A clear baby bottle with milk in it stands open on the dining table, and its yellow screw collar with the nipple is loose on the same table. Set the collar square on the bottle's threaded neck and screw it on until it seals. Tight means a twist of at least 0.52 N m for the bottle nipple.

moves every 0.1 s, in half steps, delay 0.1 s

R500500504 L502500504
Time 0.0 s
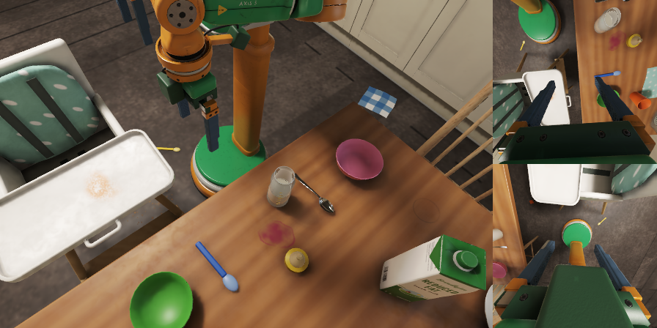C560 R445602390500600500438500579080e418551433 L481606328500600499561500421080e526555352

L500502500500494504500
L498506496503484510500
R501500502 L498514488505466518500
L499524480510446527500
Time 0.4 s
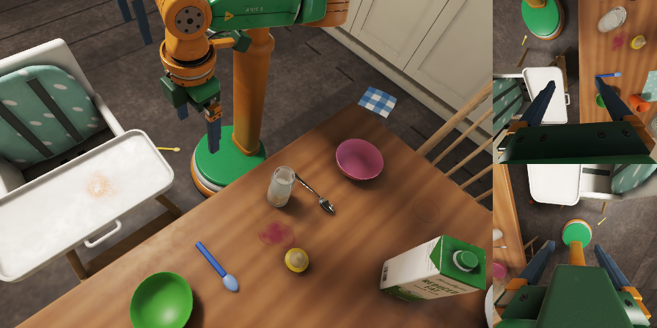C560 R445602391500600500438500579080e418551433 L481607327494600501568504427080e527557352

L500528475514434531500
L505528470516428530500
L507526467519426528500
L509528466521426527500e489622492
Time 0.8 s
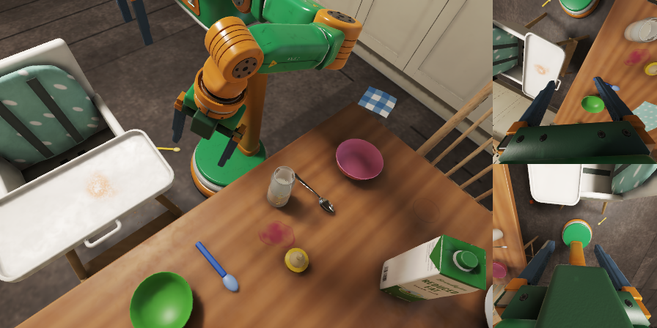C560 R446602390500600500438500579080e418551433 L482613321470595503590529469080e534572350

L516532467524426524500e497586508
L526532464525424521500e512552519
L531530461526424520500e516538521
L538530460526424520500e510538519
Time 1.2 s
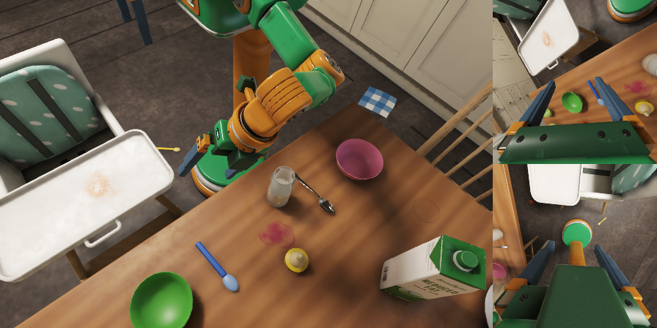C560 R445602390500600500438500579080e418551433 L485619312451587499584548526080e534592351

L541530458526424520500
L544532459525424518500
L550536458527424517500
L556538459527424517500
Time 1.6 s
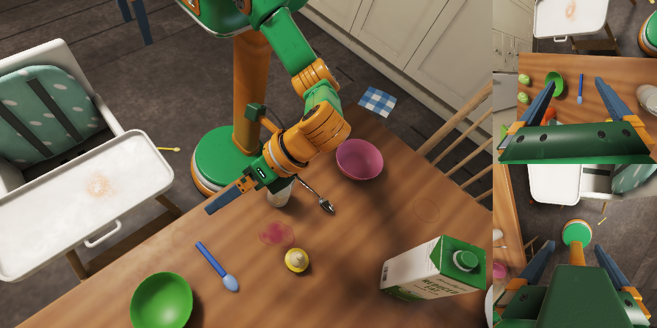C560 R445602390500600500438500579080e418551433 L494626303441579487547548574080e536601356

L560538459527424517500
L565540461525422518500
L572544464525420516500
L575548472525422516500
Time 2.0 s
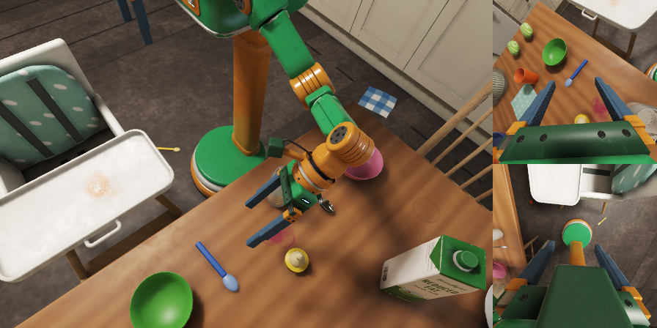C560 R445602390500600500438500579080e418551433 L507635294441575469491532594080e536607360

L580550476522422516500
L582552479520420517500
L583556486517420516500
L581558496515424515500e497530533
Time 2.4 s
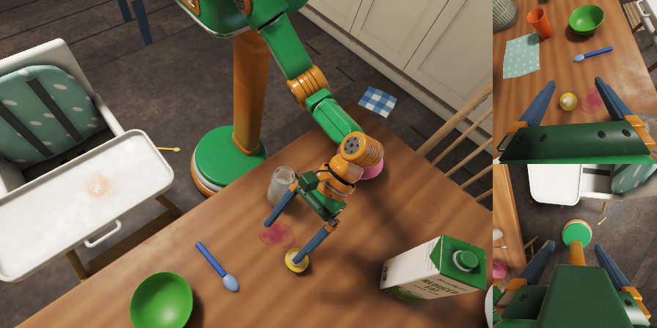C560 R445602390500600500438500579080e418552433 L524646288453574451437511577080e536613365

L565550504510438511500e496526531
L545536508505458506500
L524520508503476501500
L509508504
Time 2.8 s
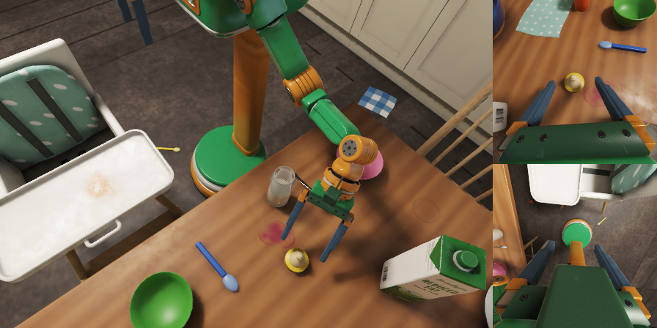C560 R445602390500600500438500579080e418551433 L535656289467574441412500548080e535618371

L503500501500496500500
L501498502
hold
L499502503
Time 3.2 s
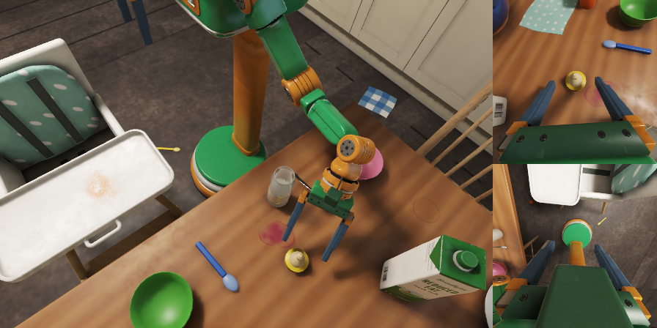C560 R445602390500600500438500579080e418551433 L536657289469574440411499545080e534619371

L497510499
L495520494
L492528489
L491532487
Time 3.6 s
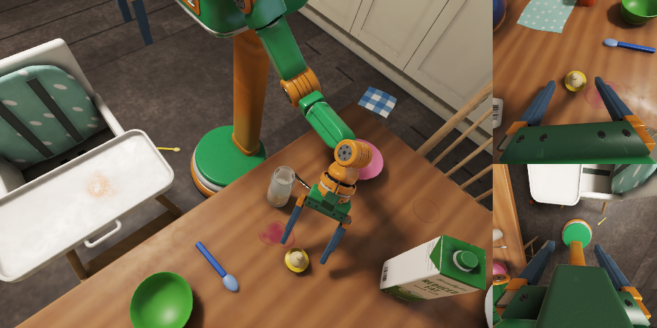C560 R445602390500600500438500579080e418551433 L535660287469574440411499545080e533620371

L491534487
L492528489
L495518494499500498500
L497510499
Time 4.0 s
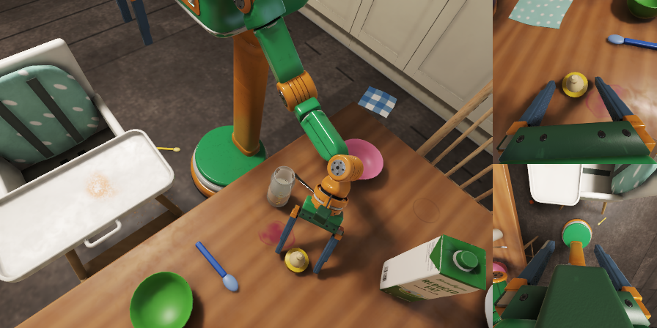C560 R445602390500600500438500579080e418551433 L533667284469574440411499545080e531619367

hold
L501498502
hold
L499498503500500500460
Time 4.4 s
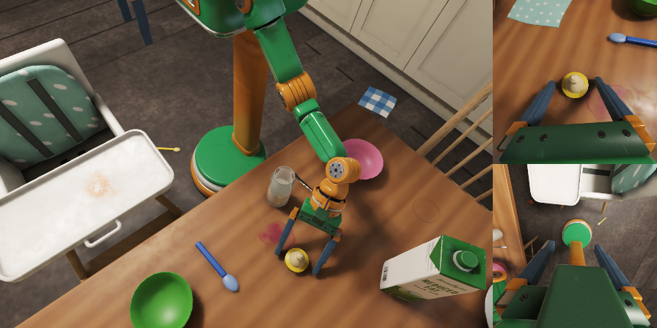C560 R445602390500600500438500579080e418551433 L533668284470574440411500545080e530619367

L499498503500500500460
L499498503500500500460
L499498503500500500460
L499498503500500500490
L500498504500500500490
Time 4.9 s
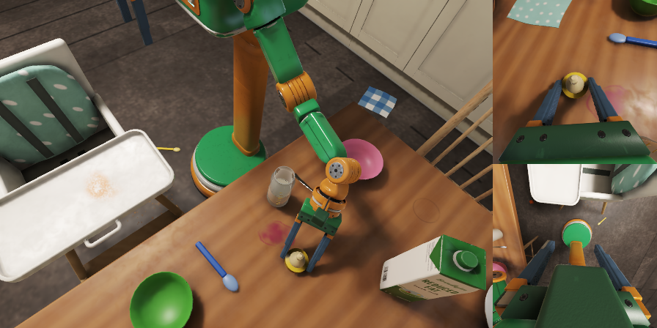C560 R445602390500600500438500579080e418551433 L533668284470575441411500545052e530618366

L500498504498500501490
hold
L499498503500500500500
hold
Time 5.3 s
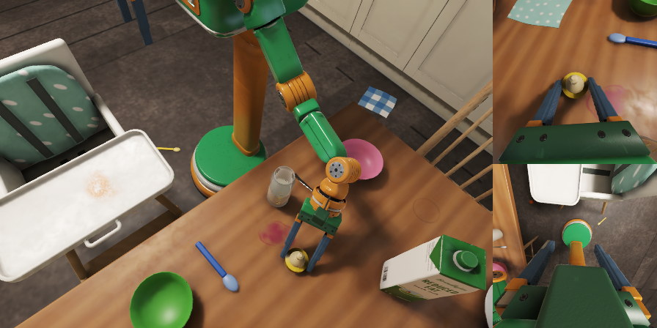C560 R445602390500600500438500579080e418551433 L533668284469574440411500545052e530619367

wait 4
L500498504
hold
hold
L500494504
L502484508
L503468514500502500500
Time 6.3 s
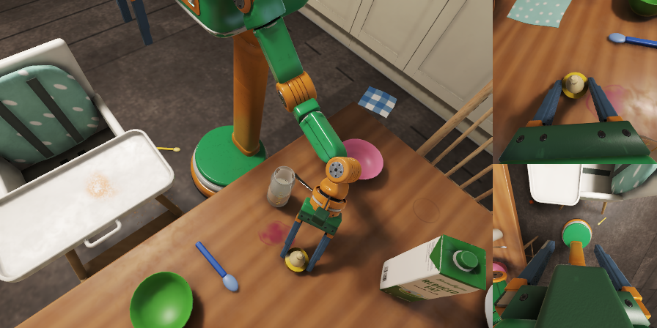C560 R445602390500600500438500579080e418551433 L533668284470574440411500545052e531619367

L506442524
L508422532500504500500
L510412540
L508410545501506502500
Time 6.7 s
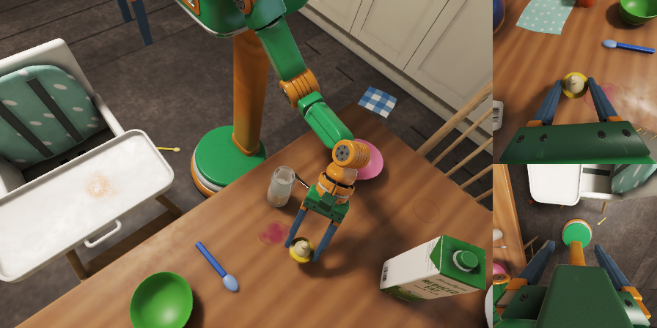C560 R445602390500600500438500579080e418551433 L534656288469574441411501546052e534620371

L505418556501508502500
L502428569501508502500
L498442582501508502500e519504540
L495458593501508502500e522504554
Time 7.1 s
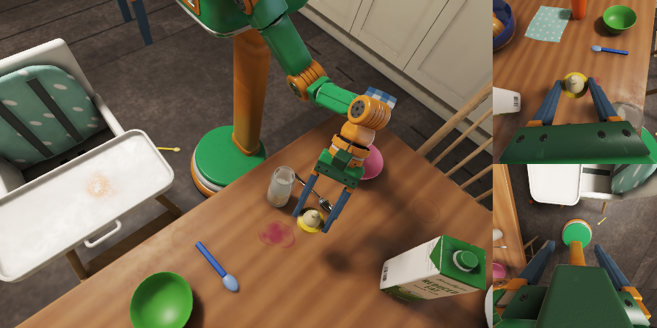C560 R445602390500600500438500579080e418551433 L536639300467574442413501550052e538619377

L491476599501510502500e526500575
L488488601503512501500e527492590
L487494600503512501500e517488593
L488496592502510504500e508484588
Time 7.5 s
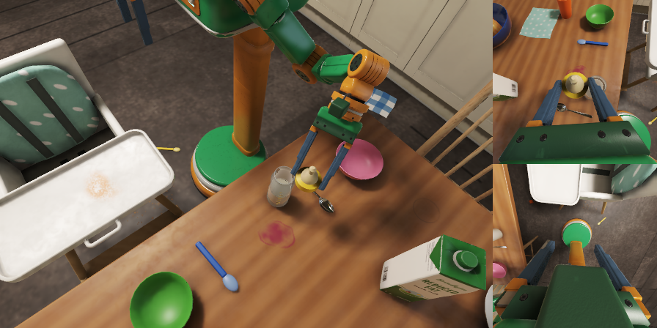C560 R445602390500600500438500579080e418552433 L535633320465574443416502554052e543620393

L492498570e502488564
L494500544504506503500
L495500521
L499500507500502500500
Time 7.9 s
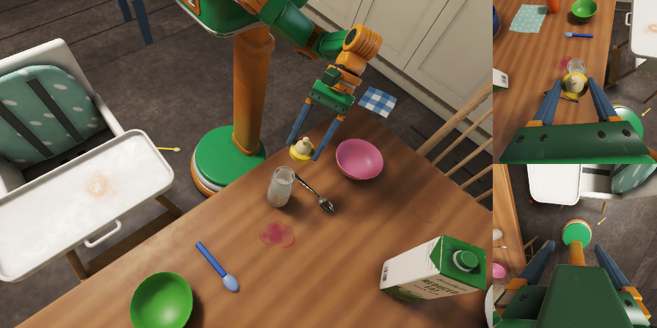C560 R445602391500600500438500579080e418552433 L533632335461574445419500558052e543618407

L499500503
hold
hold
L495502496494500505500
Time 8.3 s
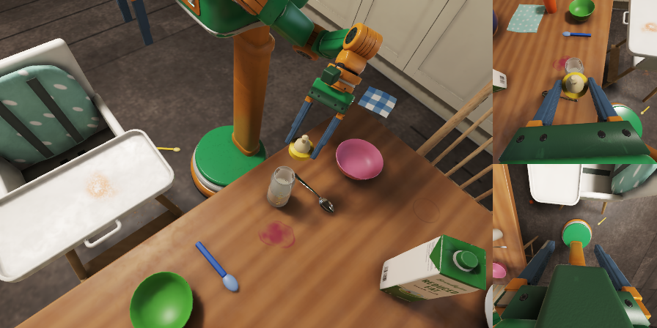C560 R446602390500600500438500579080e418552433 L533632336461574446419500559052e543618408

L489504488488500511500
L484504482479500516500
L483502480472500519500
L484500479470498520500
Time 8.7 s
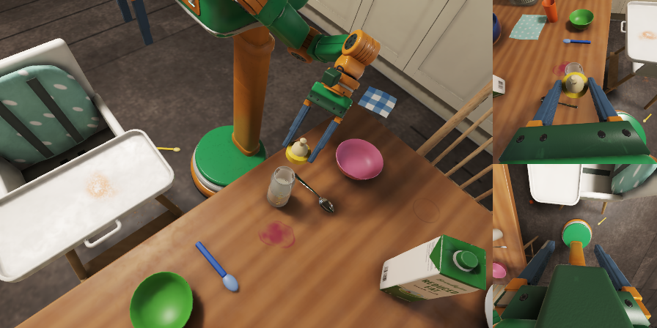C560 R446602390500600500438500579080e418552433 L531633333455566440419499559052e539621408

L484502479470498520500
L483504480474500518500
L484508482477500517500
L487510484487500509500
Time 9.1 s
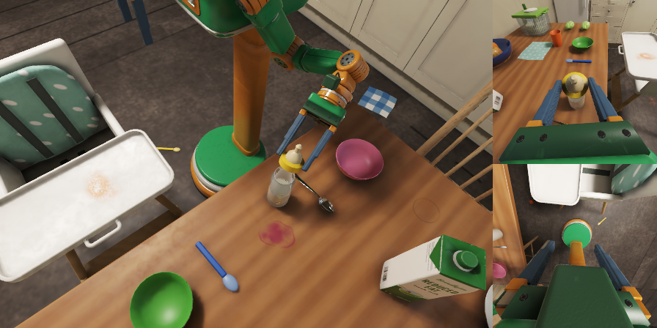C560 R445602390500600500438500579080e418552433 L527634328447544427419500559052e529628409

L490512489
L494508492
L495506494
L493504495504500495500
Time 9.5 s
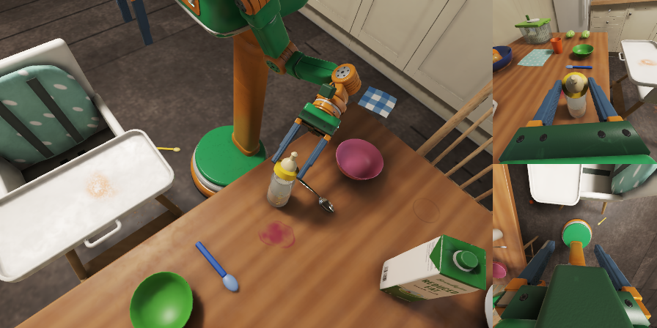C560 R445602390500600500438500579080e418552433 L525636325445537425419500559052e526630407

L495500494510500493500
L495498496517500489500
L495500496519500485500
L496500497523500483500
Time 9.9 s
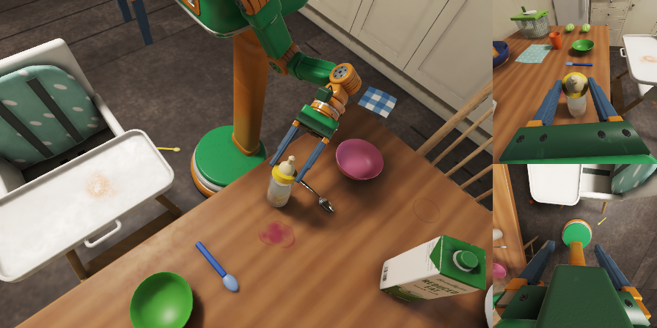C560 R445602390500600500438500579080e418552433 L524636323448546428419500559052e528629406

L497502499525500482500
L498502501523500483500
L501502502521500484500
L499504503518500486500
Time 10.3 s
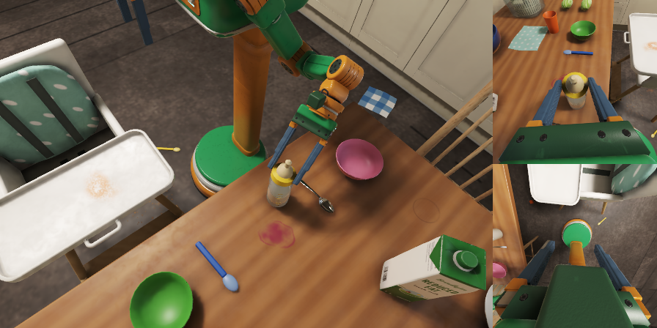C560 R445602390500600500438500579080e418552433 L523637323455564438419500559052e536625401

L500506504514500488500
L502504504508500494500
L502502504
L500502504
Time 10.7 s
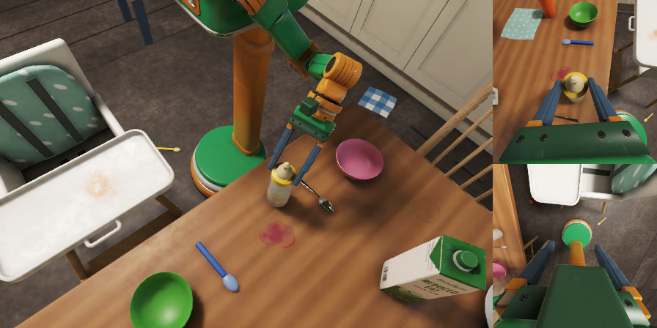C560 R445602390500600500438500579080e418552433 L523638323461574445419500559052e540622397

L500500504500500500500
hold
hold
L499504503
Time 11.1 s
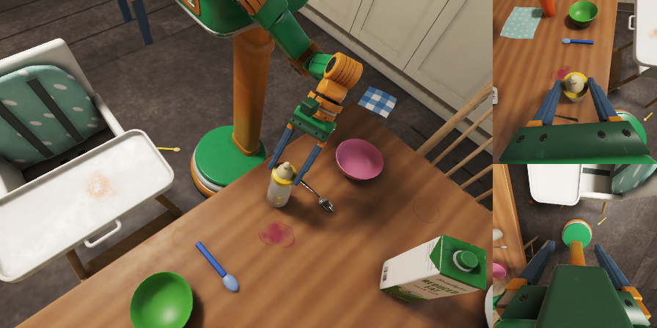C560 R445602390500600500438500579080e418552433 L523638323461574446419500559052e540622398

L500506504
L502508504
L502508504
hold
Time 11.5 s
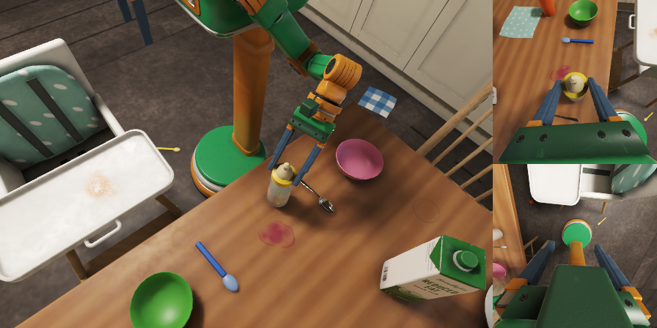C560 R445602390500600500438500579080e418552433 L524640323461574446419500559052e539623398

hold
hold
L501502502502500499528
hold
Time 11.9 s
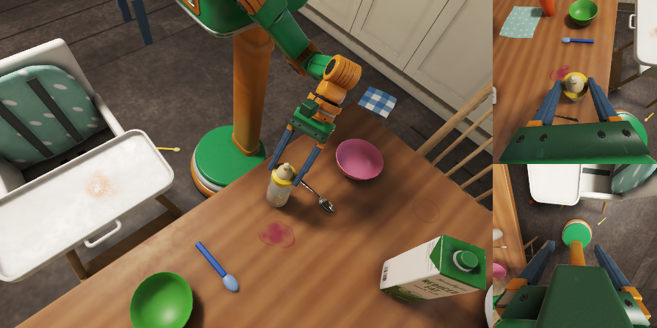C560 R445602390500600500438500579080e418552433 L524640323461574445419500559052e539623399

hold
hold
hold
L499500503
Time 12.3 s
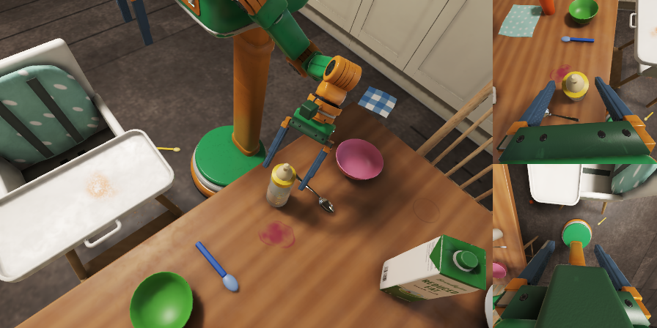C560 R445602390500600500438500579080e418552433 L524640323461574446419500559080e539623398

L499502503498500501500
L498508501494500505500
L497518499488500511500
L495534496477500517500
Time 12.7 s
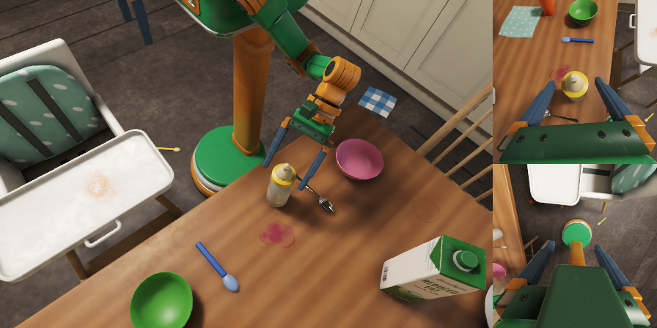C560 R445602390500600500438500579080e418552433 L524641323460573444419500559080e538624400

L493546495468500521500
L494552497466500525500
L496550497466500525500
L498538496474498518500
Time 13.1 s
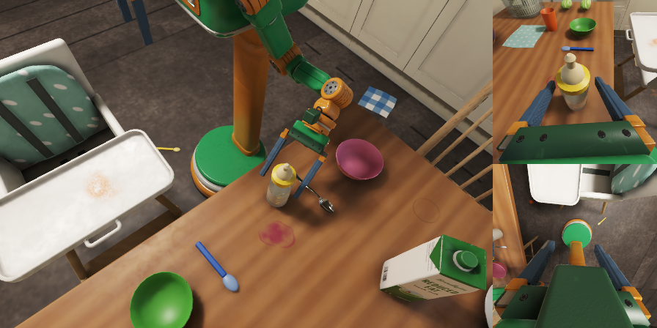C560 R445602390500600500438500579080e418552433 L522650322449552431419499559080e527629406

L499524498484498508500
L498510501494500501500
hold
L500500504500500500500
